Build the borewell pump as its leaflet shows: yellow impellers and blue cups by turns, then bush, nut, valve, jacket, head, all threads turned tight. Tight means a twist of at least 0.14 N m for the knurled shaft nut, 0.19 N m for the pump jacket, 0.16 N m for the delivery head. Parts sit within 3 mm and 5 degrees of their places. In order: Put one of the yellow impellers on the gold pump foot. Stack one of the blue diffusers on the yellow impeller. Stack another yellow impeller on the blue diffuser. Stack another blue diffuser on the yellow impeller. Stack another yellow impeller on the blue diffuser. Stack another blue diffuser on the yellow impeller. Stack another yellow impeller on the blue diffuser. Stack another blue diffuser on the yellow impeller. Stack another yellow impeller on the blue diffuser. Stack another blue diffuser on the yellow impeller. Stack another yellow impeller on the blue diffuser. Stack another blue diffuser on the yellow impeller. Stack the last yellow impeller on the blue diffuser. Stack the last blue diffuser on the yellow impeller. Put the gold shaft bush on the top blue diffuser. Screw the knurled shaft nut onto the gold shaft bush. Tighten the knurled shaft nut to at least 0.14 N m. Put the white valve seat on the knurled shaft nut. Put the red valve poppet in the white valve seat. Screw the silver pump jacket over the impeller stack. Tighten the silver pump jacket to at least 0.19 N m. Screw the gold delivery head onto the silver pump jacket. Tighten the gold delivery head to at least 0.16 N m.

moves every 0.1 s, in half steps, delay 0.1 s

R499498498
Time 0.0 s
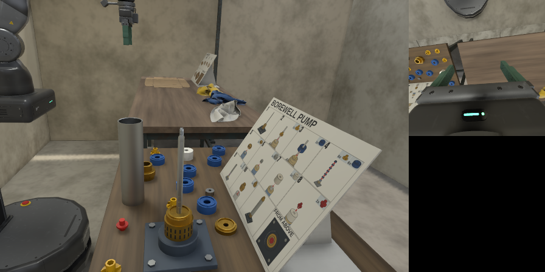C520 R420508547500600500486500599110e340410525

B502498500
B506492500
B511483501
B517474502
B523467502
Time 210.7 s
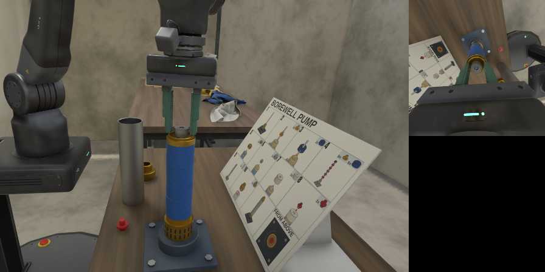C520 R493540362500600500400500509034e426448417

hold
hold
R496498500
R496498500500508500500
R496498500500546500500
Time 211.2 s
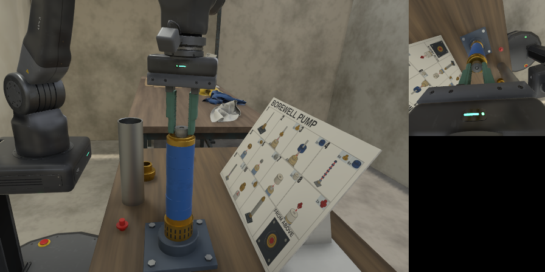C520 R493540362500600500400500509024e426448417

R496498500500586500500
R496498500500606500500
R494498501500612500500
R494498501500612500500
R494498501500612500500
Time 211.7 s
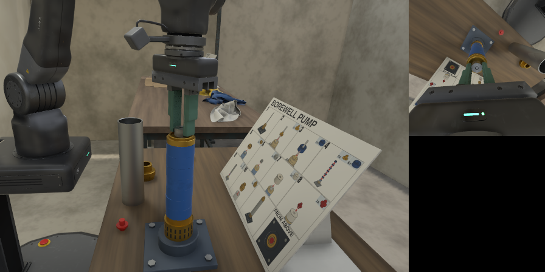C520 R493540362500600500432500573024e426448417

R494498501501612502500
R494498501501610502500
R492498502501610502500
R493498504501612502500
R493498504501612502500
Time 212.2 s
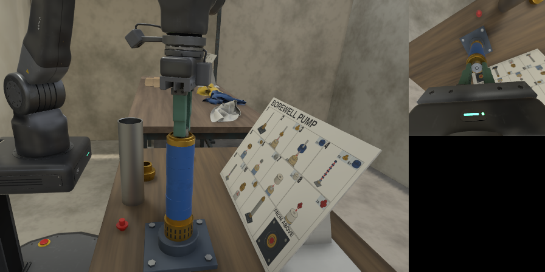C520 R493540362501600500527500596024e426448417

R493498504501612502500
R493498504501612502500
R493498504501610502500
R494498506501610502500
R496498505502612499500
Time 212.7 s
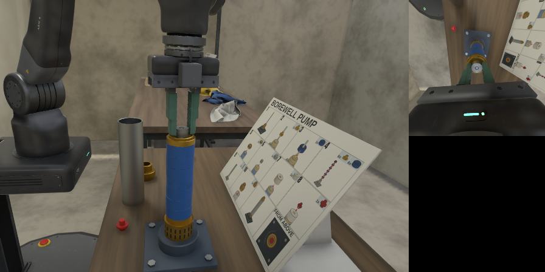C520 R493540362500600500596500527024e426448417

R496498505502612499500
R496498505501612502500
R496498505500612500500
R495498503500604500500
R494498501500566500500
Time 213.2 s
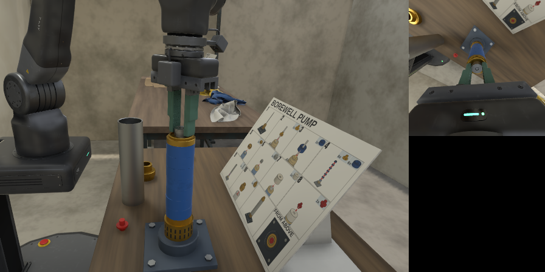C520 R493540362500600500573500432024e426448417

R495498503501528502500
R495498503
hold
R495498503500506500500
R495498503500520500500
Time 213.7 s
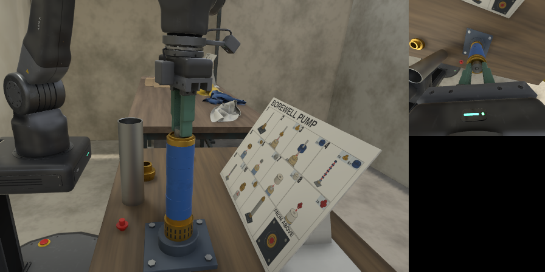C520 R493540362500600500551500414024e426448417

R495498503500532500500
R495498503500524500500
hold
hold
R498498504503544501500
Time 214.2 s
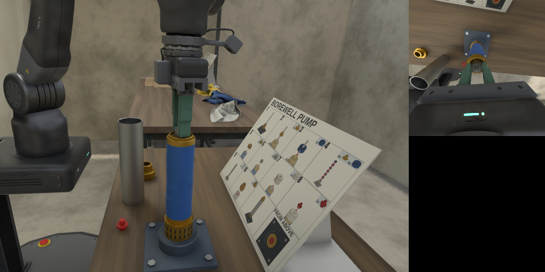C520 R493540362500600499537499407024e426448417

R498498504502578499500
R497498502500558500500
R497498502500522500500
hold
R498498504500504500500
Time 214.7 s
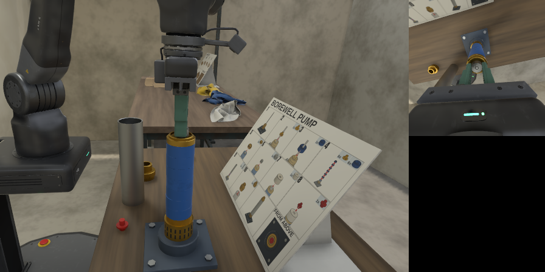C520 R493540362500600500502500400023e426448417

hold
R498498504500504500514
hold
hold
hold
R498496501500500500531
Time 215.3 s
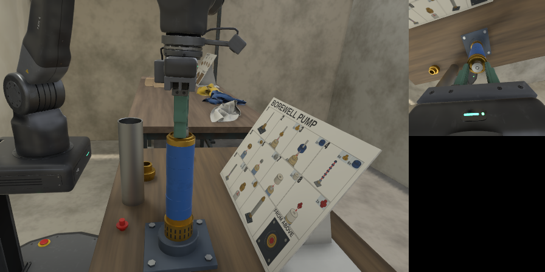C520 R493540362500600500500500400037e426448417

R498476501
R498454508499496498500
R498450534500490496500
R497464568500482493500
R497488591502478492500
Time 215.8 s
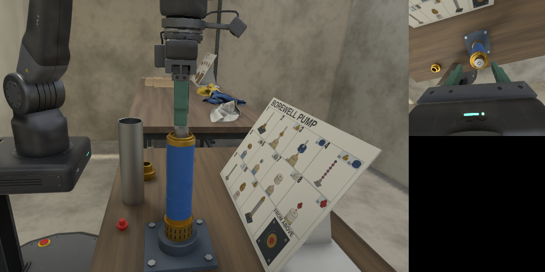C520 R493533365502600500504500400068e423445420

R498508600501474490500
R499520602503472489500
R498524604504472488500
R498528604504470488500
R498530604504468488500
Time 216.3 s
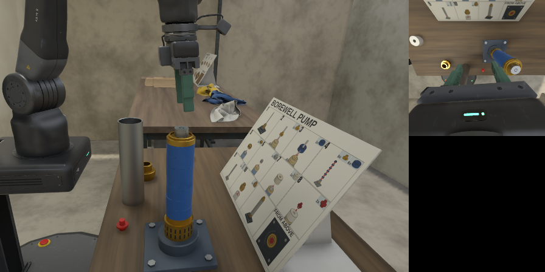C520 R493535391511599503527500404068e412440431

R499530602505468490500
R499530602507468489500
R497532603507468489500
R496532601509466488500
R498534600510466489500
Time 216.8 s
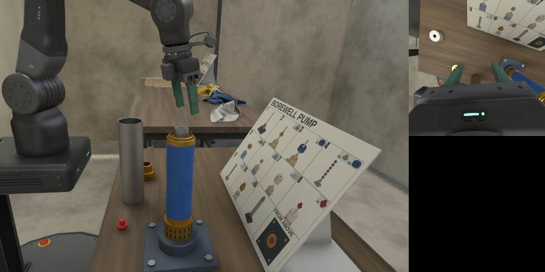C520 R493544419519597512555500416068e407438438

R498534600510468489500
R496536601511468491500
R495538599511466491500
R497542598512468493500
R497544598510468494500
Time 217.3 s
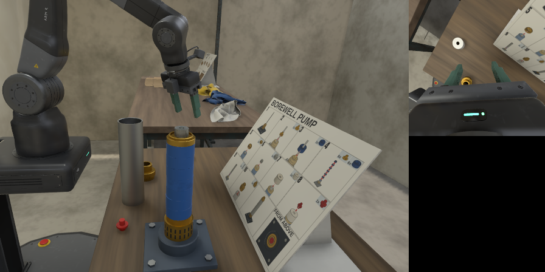C520 R492554446522594527578500438068e410438443

R495548595510470494500
R494556590511470495500
R496566578511472495500
R498576562511474495500
R497580542510478496500
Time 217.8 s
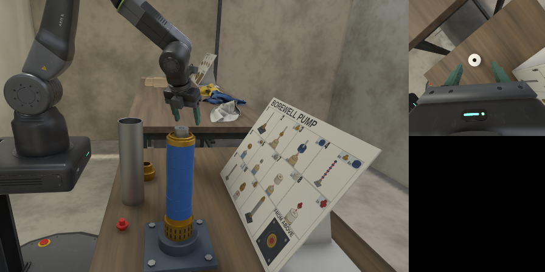C520 R491569471517590541592500462068e422443450

R498578520508482498500
R499566506506488499500
R498550501504494500500
R497526499
R497506499
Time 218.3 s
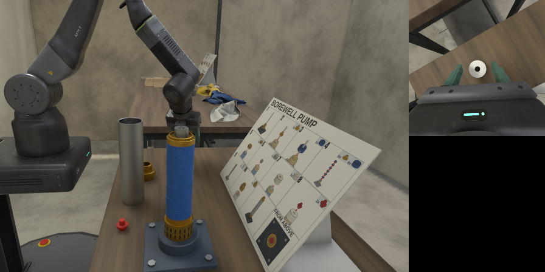C520 R491588477512587548597500476068e441453452

hold
hold
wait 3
R501500497
hold
hold
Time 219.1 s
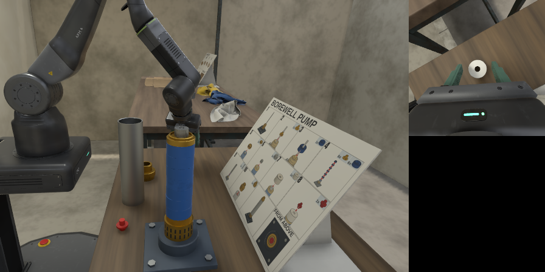C520 R491589477512587549597500476068e442454452

hold
R497518499
R497536499
R499544498
R499540498
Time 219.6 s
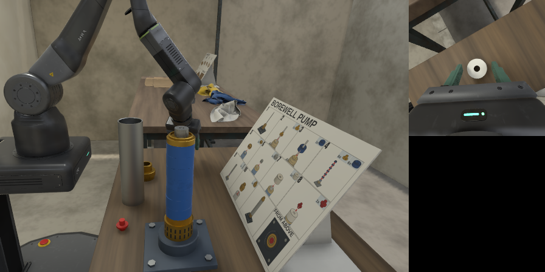C520 R491594476512587549597500476068e445456452

R500528500
R498516501
hold
hold
hold
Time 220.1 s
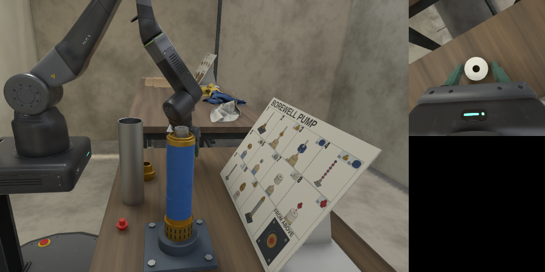C520 R491600476512587549597500475068e450461453

R499500498500500500460
R499500498500500500460
R498498501500500500460
R498498501
hold
hold
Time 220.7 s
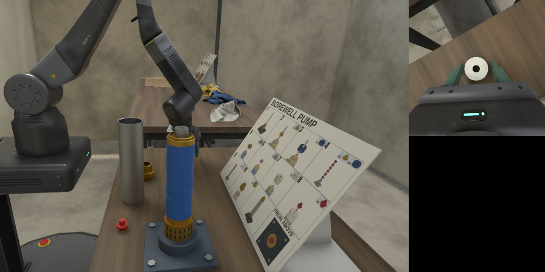C520 R491600476512587549597500476068e450461453

hold
R497498499499500498460
R497498499499500498490
R500498500500500500490
R500486500500500500490
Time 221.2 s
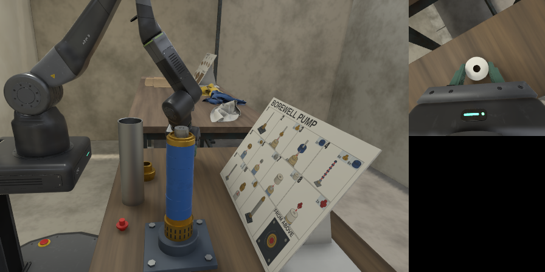C520 R491600476513587548597500475051e450461453

R498464497
R497440483500504500500
R500426462500506500500
R501424441500508500500
R502430426500510500500
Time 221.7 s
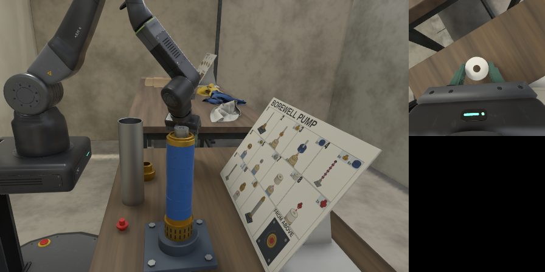C520 R491586471514587548596500473051e441453450

R501436417500510500500
R501438415500510500500
R500440413500512500500
R500442413500512500500
R499442411500512500500
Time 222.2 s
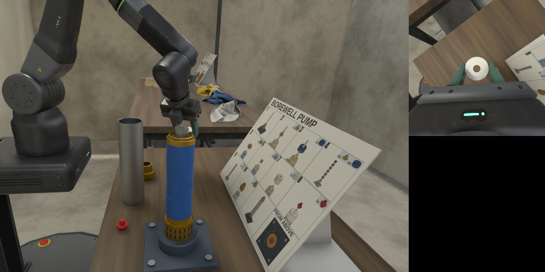C520 R492569448519586547593500463051e427445439

R501442410500512500500
R502444412500514500500
R502446412498514501500
R501444410498512501500
R501446410500512500500
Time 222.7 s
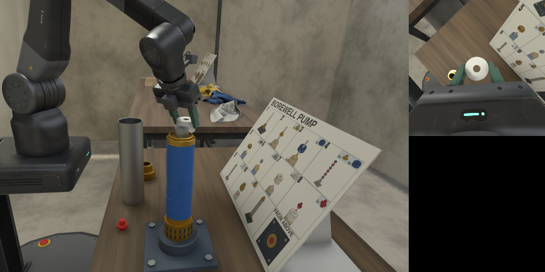C520 R492554423524587544588500452051e417441431

R501446410499514498500
R501446410499514498500
R501446410500512500500
R503448409500512500500
R502448407500512500500
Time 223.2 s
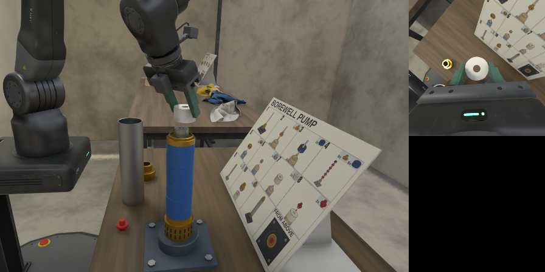C520 R493539398529586541581500441051e413441425

R500450408500512500500
R500452408498510501500
R502456407498510501500
R502470412499510498500
R500494423499508498500
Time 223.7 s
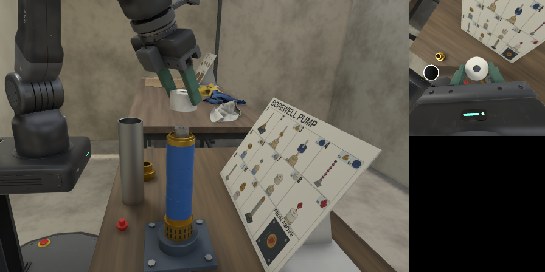C520 R494527372533587537575500433051e414443416

R498514447500506500500
R500530477500504500500
R501530497
R499516503
hold
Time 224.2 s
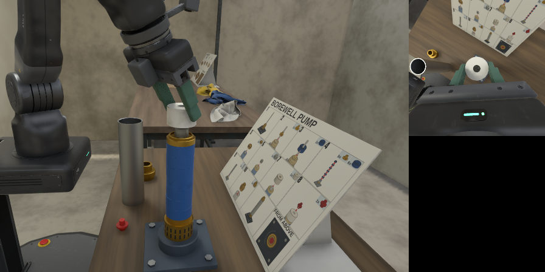C520 R494532363535586536572500431051e418446409

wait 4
R498498504
hold
hold
R499498503
hold
hold
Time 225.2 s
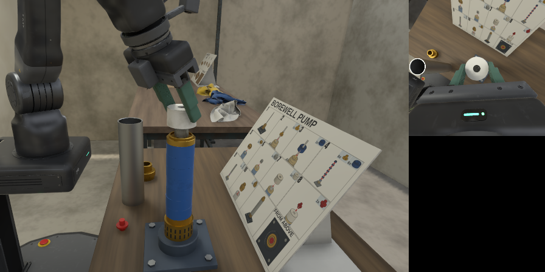C520 R494532363535586536572500431051e418446409

R497506502
R497516502
R498520501
R498520501
R498516501
R499510503
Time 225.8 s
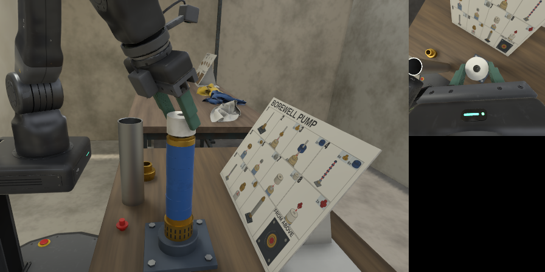C520 R494536363535586536572500431051e419447408

R499504503
hold
hold
R498500501500500500514
hold
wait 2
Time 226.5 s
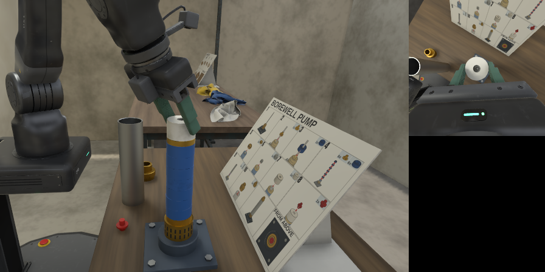C520 R494538363535586536572500431055e419448408

hold
hold
R493486497
R485466488
R469460477500500500467
R446474465
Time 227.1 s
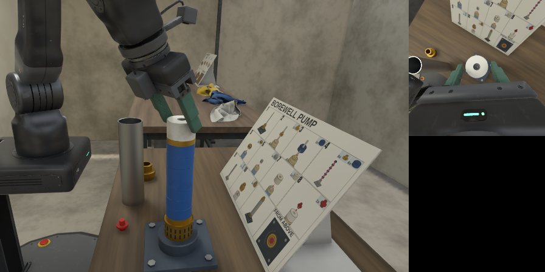C520 R493535362535587536572500431065e418447408

R429504461
R420534465
R420556481
R425566504
R437570532
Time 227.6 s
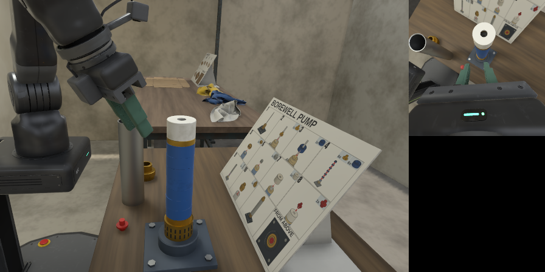C520 R475539353535586537572500431032e412446404

R453568557
R469570571
R479572576
R486580565
R492590547
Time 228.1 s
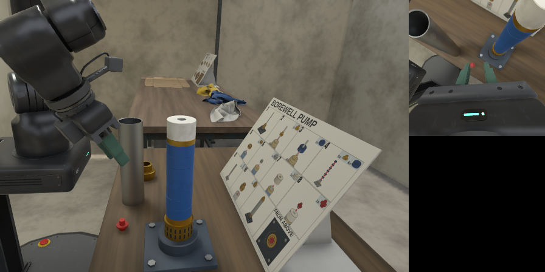C520 R463558367535586536572500431032e409444407

R494594529
R498588515
R499576506
R499560503
R498538501
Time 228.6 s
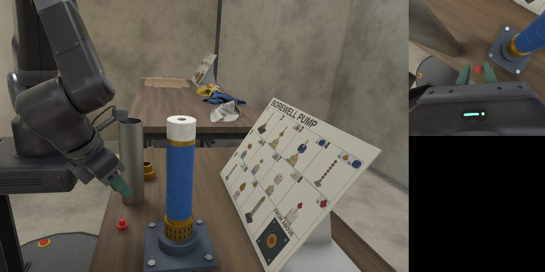C520 R462582374535586537572500431032e419452398

hold
R498502501
hold
hold
hold
R498522501
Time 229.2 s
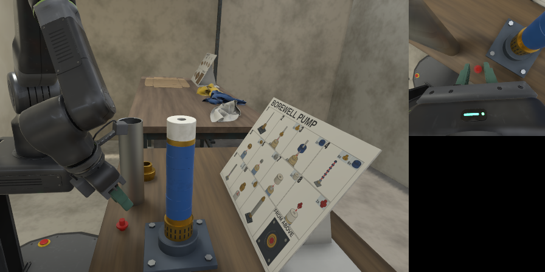C520 R462587374535587536572500431032e422454395

R497544499
R499548498
R500536500
R499524503
R499512503
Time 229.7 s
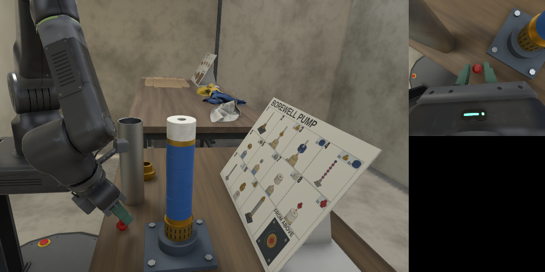C520 R462597374535586536572500431032e426460389

R498506501
hold
hold
hold
R499498503499502498468
hold
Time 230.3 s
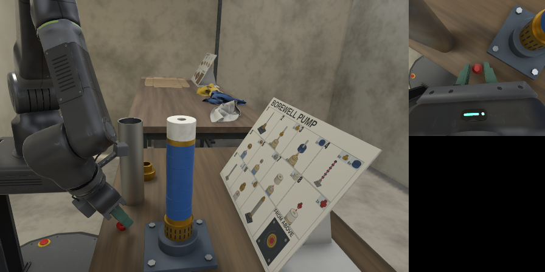C520 R462598374535586536572500431032e427461388

R498498501500500500500
hold
hold
hold
R498484501500498500500
R498460501500496500500
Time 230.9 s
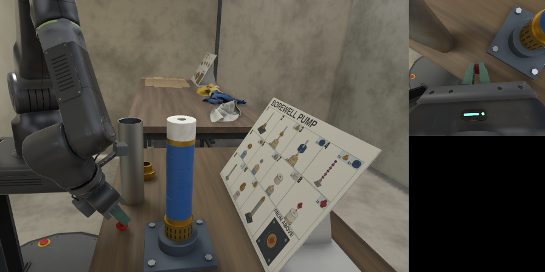C520 R461598374535586536572500430011e427461388

R500434500500492500500
R500412500500486500500
R502398492500480500500
R504392483500476500500
R508394474500474500500
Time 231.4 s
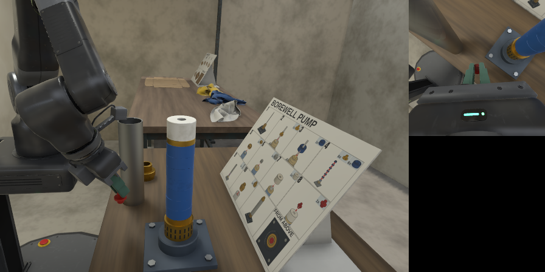C520 R462577373530587540580500440011e419452398

R511398468500474500500
R514400461500472500500
R516400457500470500500
R520402457502470499500
R526404458502470499500
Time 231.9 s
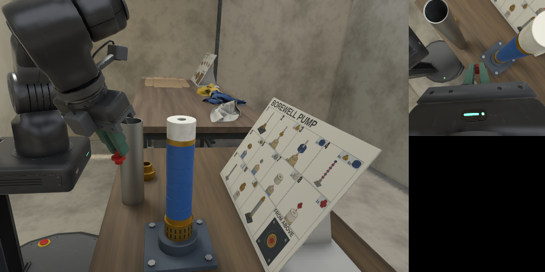C520 R465549362519587546593500462011e414447403

R535406465500472500500
R547408473500472500500
R561418493502472499500
R577438514502474499500
R584462533500478500500
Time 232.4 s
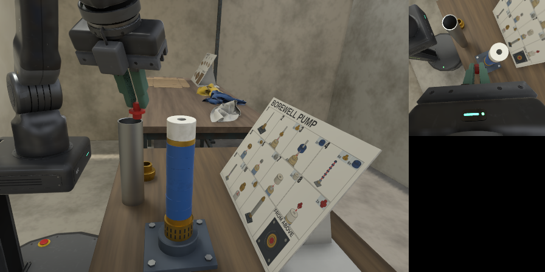C520 R478525356506587550599500488011e420451401

R580488542500480500500
R558510537502486499500
R530528522502492499500
R508528509
R499516503
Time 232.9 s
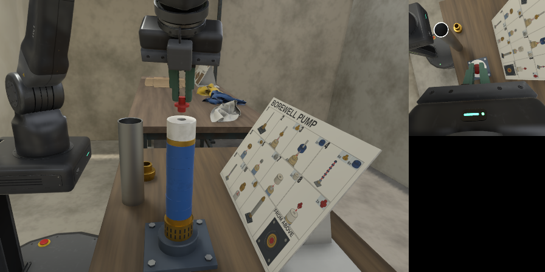C520 R493526364499586550600500501011e431456402

hold
hold
hold
R497504502
R497510502
R498514501
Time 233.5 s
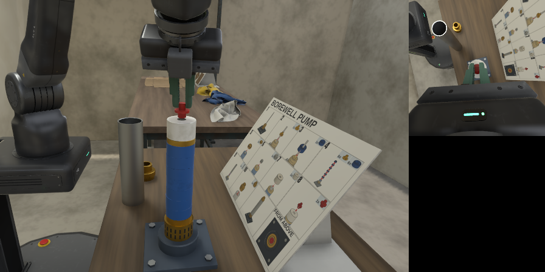C520 R493528364500586550600500501011e432456402

R498514501
R497510502
R497508502
hold
hold
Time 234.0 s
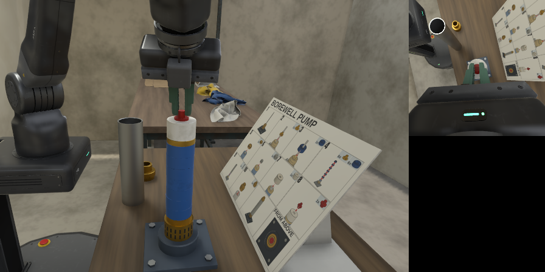C520 R493531364500586550600500501011e432457401

R498502501500498500514
hold
hold
hold
hold
R499498503
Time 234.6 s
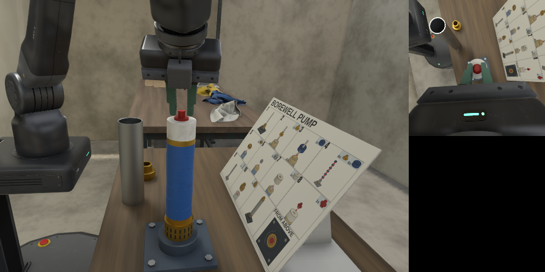C520 R493531364499586551600500502025e432457401

R498484497
R498466485
R487456487494498499540
R471456506487494498540
R454470535481492500532
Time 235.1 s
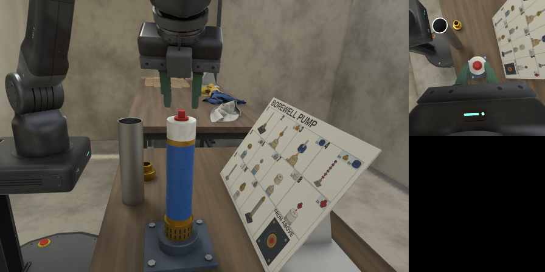C520 R492526361499587549600500502046e431456401

R443496561477490500500
R440518574476488499500
R439526577475486497500
R441528576474486495500
R444528577474486495500
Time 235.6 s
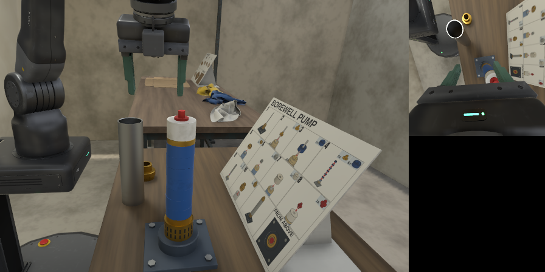C520 R478526376497595530599500512078e415442420

R444530577475486497500
R444532577475488497500
R448534572478490495500
R457536564482490494500
R469540545487494498500
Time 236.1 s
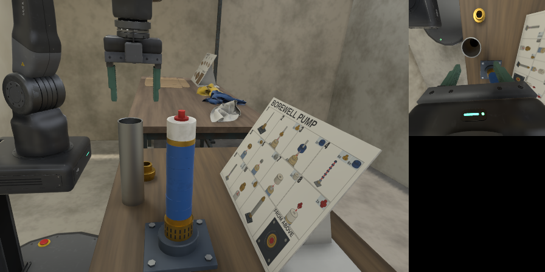C520 R463535396499600506597500524078e394435437

R484542524493496500500
R495532508
R499516503
hold
hold
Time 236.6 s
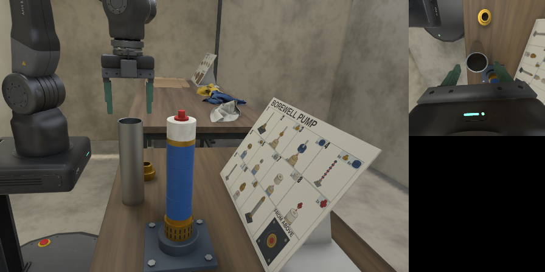C520 R459544403500600500596500528078e391435439

hold
R500512500
R500528500
R500548500
R500562500
R498564501
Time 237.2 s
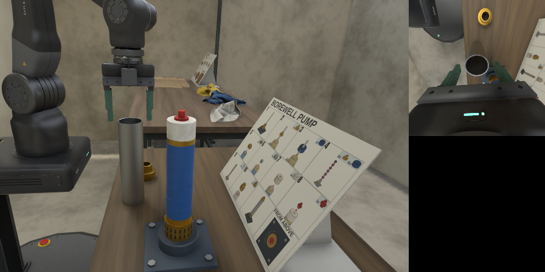C520 R459549403500600500596500528078e395435438

R498558501
R498538501
R500518500
R498506501
hold
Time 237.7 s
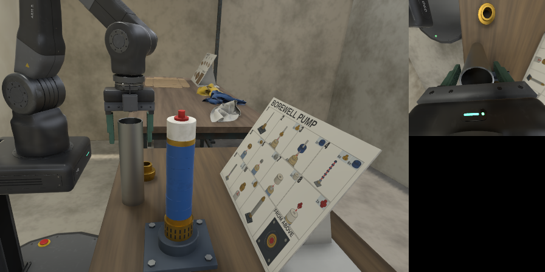C520 R459562403500600500596500528078e404437435

hold
hold
R501498502499502498460
R500498500499502498460
R498498501500500500460
hold
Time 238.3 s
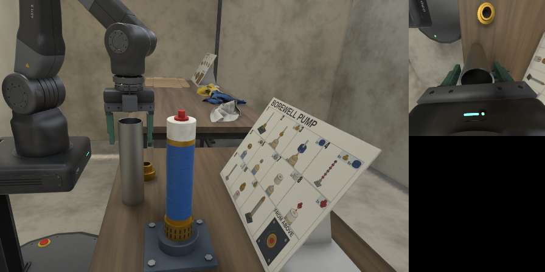C520 R459562403501600500596500527078e404437435

hold
R500500500500500500460
R500500500500500500490
R500500500500500500490
R500486500500498500490
R500462500500496500500
